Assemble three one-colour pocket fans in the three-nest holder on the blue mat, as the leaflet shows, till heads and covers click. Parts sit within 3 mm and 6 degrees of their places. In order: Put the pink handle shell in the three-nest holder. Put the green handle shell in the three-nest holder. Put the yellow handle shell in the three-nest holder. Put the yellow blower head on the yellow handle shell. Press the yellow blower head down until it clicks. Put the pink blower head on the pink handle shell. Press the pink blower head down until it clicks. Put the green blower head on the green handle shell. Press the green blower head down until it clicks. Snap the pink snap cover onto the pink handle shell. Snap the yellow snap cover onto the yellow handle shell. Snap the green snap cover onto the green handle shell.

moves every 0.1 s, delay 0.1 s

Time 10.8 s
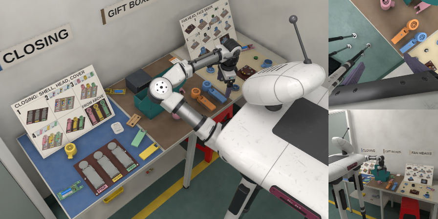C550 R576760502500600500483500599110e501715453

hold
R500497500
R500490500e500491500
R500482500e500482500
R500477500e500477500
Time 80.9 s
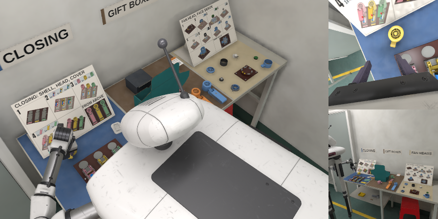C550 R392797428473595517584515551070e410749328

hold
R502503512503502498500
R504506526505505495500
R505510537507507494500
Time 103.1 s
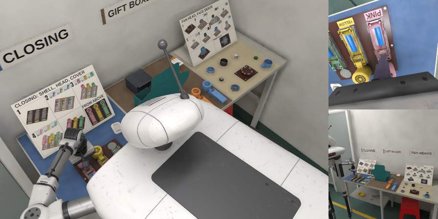C550 R418811424504600498424502435000e406743335

hold
hold
R500505501
R500510502
R499509501
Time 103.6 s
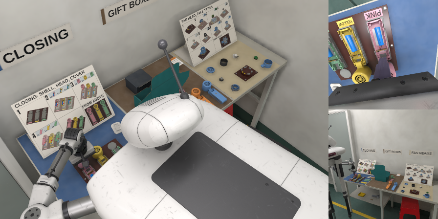C550 R418812424504600498424502435000e406743335

R499506500
R498507500
R497508499
hold
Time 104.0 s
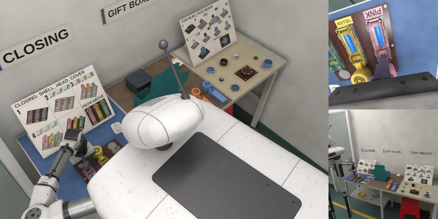C550 R418813424504600499424502435000e406744336

R496508498
hold
R498507500
R498506502
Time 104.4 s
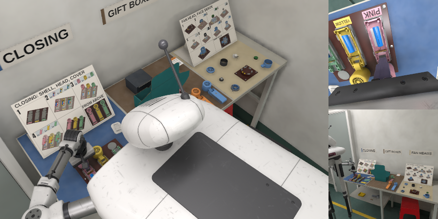C550 R417813424505600499424503435000e406745335

R500506503
R501506504
R501506505
R502506505
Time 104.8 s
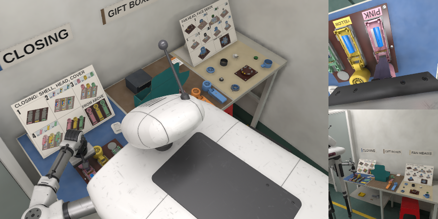C550 R417813424504600498424501435000e406745336

hold
R501507504
R500508503
R500510503
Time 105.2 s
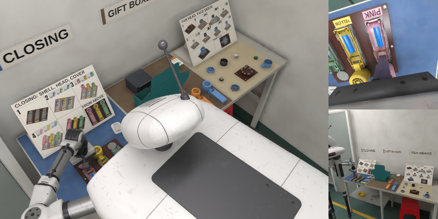C550 R418814424503600497424501435000e406745336

R500513502
R500515502
R500517502
hold
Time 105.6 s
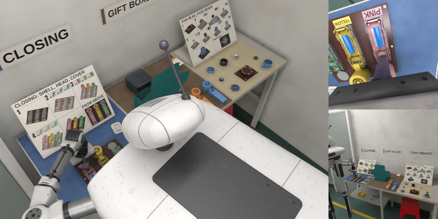C550 R418814424503600498424501435000e406745336

hold
R500495501
R499472503501501500540
R497451512504507505540e497473503
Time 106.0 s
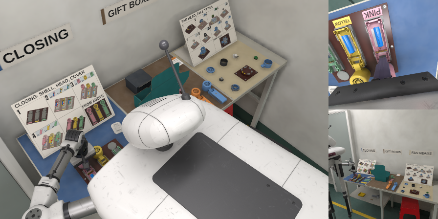C550 R418813424504600498424501435000e406745335

R496443522508514509540e495468508
R494447534510521513540
R491451543510526516540
R492452546508529515535
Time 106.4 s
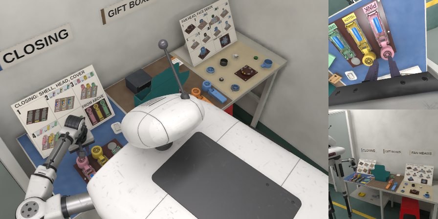C550 R416791433492599509413497450035e405734338

R493452545505529513500e494476529
R493454544501527510500e495474532
R494458541499525509500e497476534
R496467533499520506500e499483527
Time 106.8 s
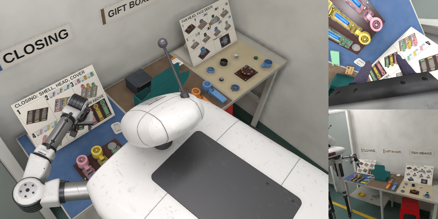C550 R413771452480595522402482489070e402723351

R497476523499514504500
R498488511500508502500
R499496503
R500500500
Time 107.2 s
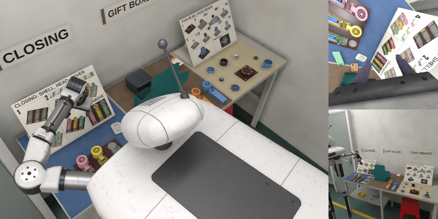C550 R411760462479594525404476512070e402718360

hold
hold
B500499500
B500496500
B500493500
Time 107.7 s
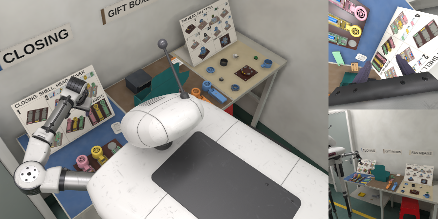C550 R412760462479594526404475512070e402718360

B501489500
B501486500
B501484500
B501482500
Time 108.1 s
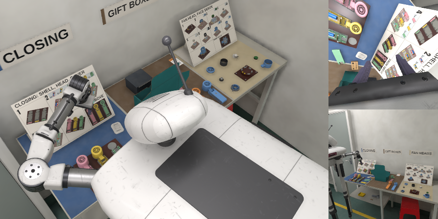C550 R414760466479594526404476512070e405718364

B501479500
B501476500
B501473500
B501471499
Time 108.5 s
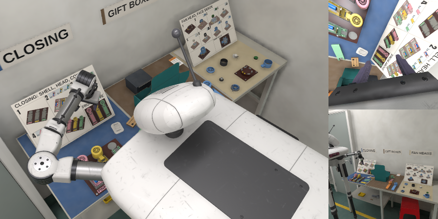C550 R420760473479594526404476512070e410718370

B502469499
B502467500
B502464500
B502462500
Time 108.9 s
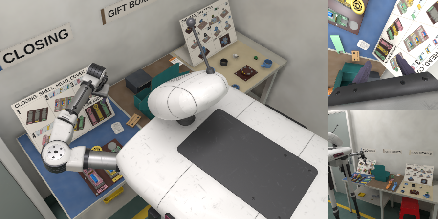C550 R428760483479594526404475512070e418718381

B502461500
B502460500
B502458500
B502457500
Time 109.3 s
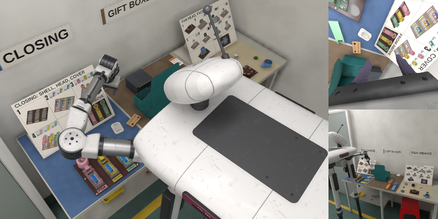C550 R439760496479594526404475512070e429718394

B502456499
B502455499
B502455500
B502455500
